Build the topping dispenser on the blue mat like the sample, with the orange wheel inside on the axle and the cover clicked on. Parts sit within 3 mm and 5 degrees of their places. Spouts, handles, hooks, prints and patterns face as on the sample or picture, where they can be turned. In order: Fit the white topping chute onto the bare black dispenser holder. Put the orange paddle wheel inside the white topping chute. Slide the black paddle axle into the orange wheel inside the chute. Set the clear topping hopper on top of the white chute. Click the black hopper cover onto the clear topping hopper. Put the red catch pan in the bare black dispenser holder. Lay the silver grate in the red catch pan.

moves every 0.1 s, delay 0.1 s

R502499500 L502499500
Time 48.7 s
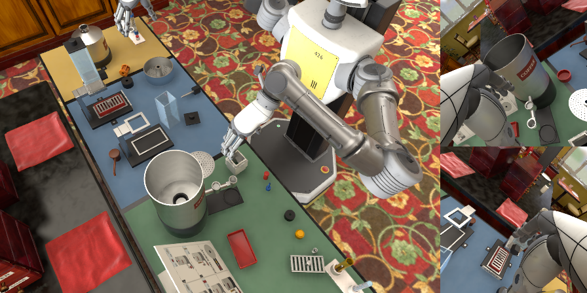C558 R432670479500600500421500439103t509490633i525612635m507613635r489613631e482651573 L517689373500600500579500561104t509510633i525388635m506387635r489387631e600658332

hold
Lr499511501
Lr499545493
Li501500500r500563468
Lr501554443
Lr502526449
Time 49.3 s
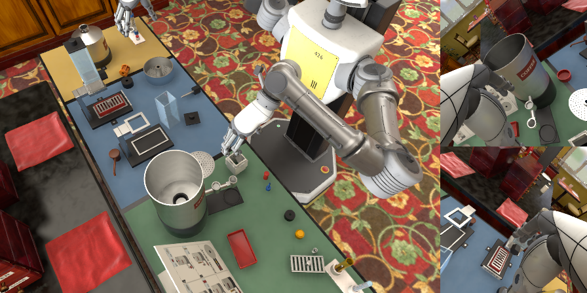C558 R432670479500600500421500439103t509490633i525612635m507613635r489613631e482651573 L517689373500600500579500561104t509510633i525388635m506387635r487431623e600658332

hold
Lr500500492
L501500500t500498501i500501500r500500498
L502502504501495501500t501494501i500504501m500504500
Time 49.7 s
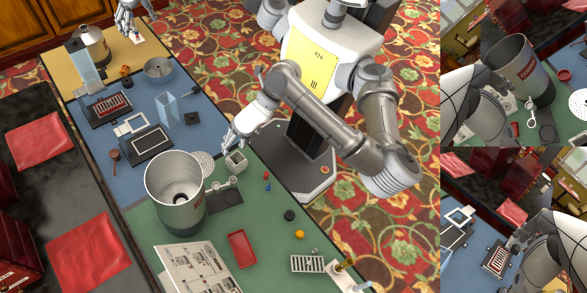C558 R432670479500600500421500439103t509490633i525612635m507613635r489613631e482651573 L517689373500600500579500561104t509510633i526388635m506387635r489457573e600658332

L503506509502488502500t501491501i500508501m500507500
L503511512502484503500t502490500i500510500m500510500e485496506
L503514512502482503500t501493500i500511500m500511500e486491507
L503515511502482503500i500508500m500505500e486488508
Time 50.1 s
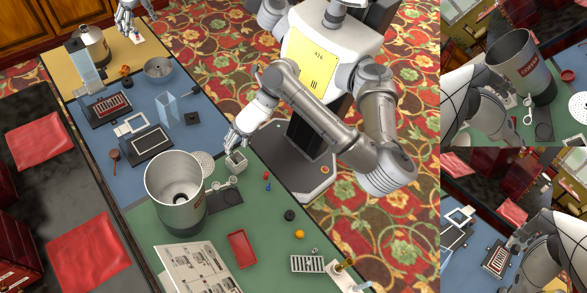C558 R432670479500600500421500439103t509490633i525612635m507613635r489613631e482651573 L517692377498600502570500572090t510502635i526396636m506394635r489457572e597658333

L503516510502482503500t500498499i500503500m500505500e486487509
L503517510502482503500i500502500m500504500e485488509
L503517510502482503500t500501500i500498500m500501500e483489510
L503516509502482503500t500493500i500503500m500503500r500499498e482489512
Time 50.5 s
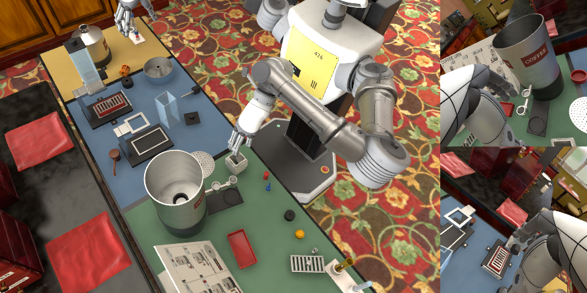C558 R432670479500600500421500439103t509490633i525612635m507613635r489613631e482651573 L518699381492600504548501588078t511497634i526403636m506402635r489457572e591652337

L504516509502482503500t500501500i500501500m500501500r500500499e482489513
L504516510501481503500t500498500e480490513
L503517510501481503500t500494500i500502500m500504500e478491515
L503517510501482503500t500500499i500499500m501500500e479491515
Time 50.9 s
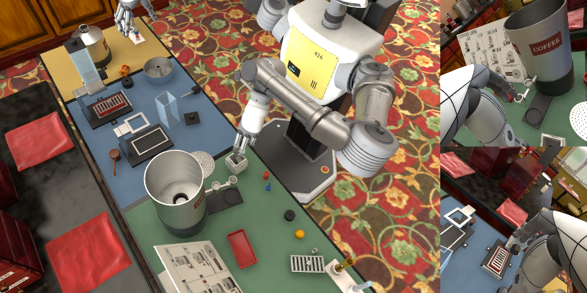C558 R432670479500600500421500439103t509490633i525612635m507613635r489613631e482651573 L518706385487599503522500597075t511496634i526405636m506404635r489457571e583647342

L503517509500482504500t499500500i500500499m500501500e479492515
L503517509500482504500t500503500i500498500m500498500e478493517
L503517509500482503500i500499500e478494518
L503517508500482503500e478495519
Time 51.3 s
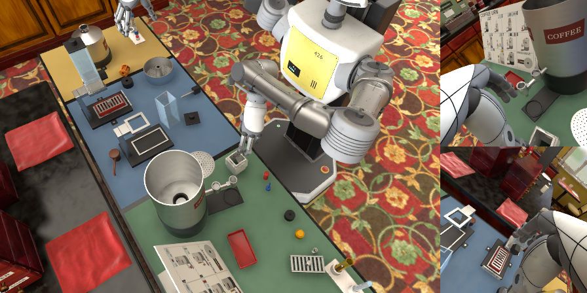C558 R432670479500600500421500439103t509490633i525612635m507613635r489613631e482651573 L519714389481598499496500600073t511494634i526405635m507405635r489457571e574644349

L502518507499482504500e478496519
L502518507499482504500e479497519
L502518506499482503500e480497519
L502519505499482503500e481498519
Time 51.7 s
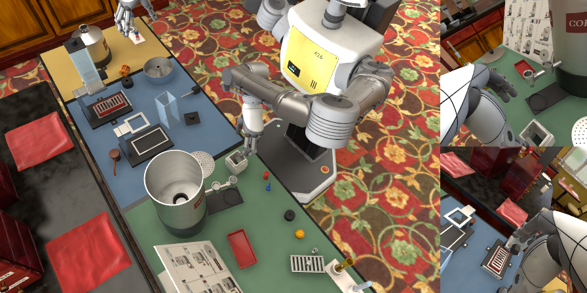C558 R432670479500600500421500439103t509490633i525612635m507613635r489613631e482651573 L519722392476597492469500595074t511494634i526404636m507404635r489457571e565641357

L502519504499482503500e481499520
L502521503499483503500e482506515
L502523502499485502500
L502524500499490501500
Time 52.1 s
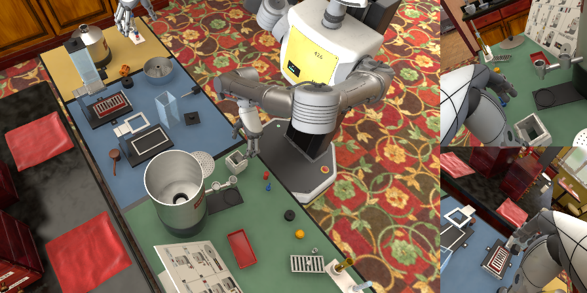C558 R432670479500600500421500439103t509490633i525612635m507613635r489613631e482651573 L519731394475596484445500584074t511494634i526404636m507404635r489457571e557641364

L501524500
L501517500
hold
L502500500500500501500
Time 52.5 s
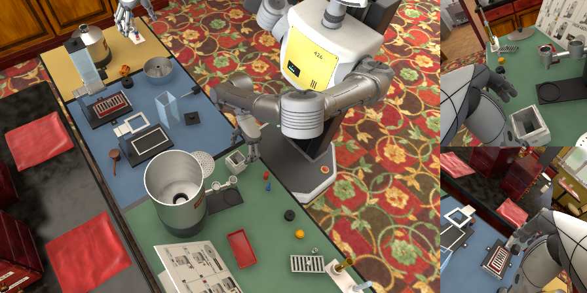C558 R431670479500600500421500439103t509490633i525612635m507613635r489613631e482651573 L519740394476595481438500578074t511494634i526404636m507404635r489457571e552649366

hold
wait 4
L502499500
hold
hold
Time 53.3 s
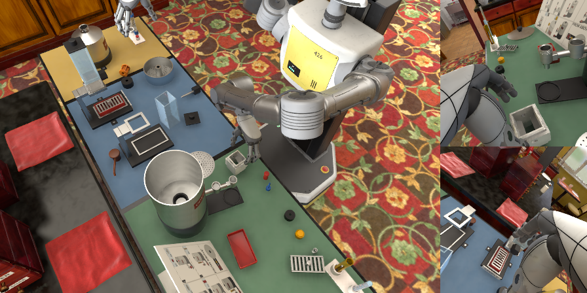C558 R432670479500600500421500439103t509490633i525612635m507613635r489613631e482651573 L519741394476595481438500578074t511494634i526404636m507404635r489457571e552649366

L501501499
L497509496
L493519493
L495525495
L499526498i500501500m500502500
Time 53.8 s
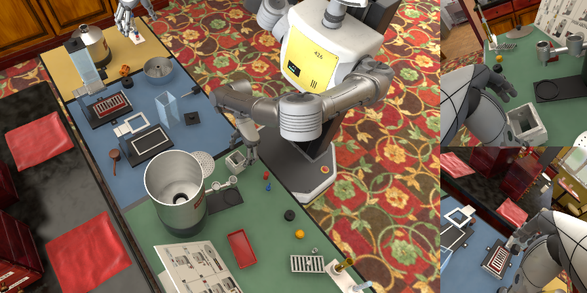C558 R432670479500600500421500439103t509490633i525612635m507613635r489613631e482651573 L517745392476595481438500578074t511494634i526404636m507404635r489457571e551652365

L501522500i500499500m500501500
L502515500t500494500i500503500m500503500
L502508500t500500499i500501500m500501500
Lt500501500i500499500
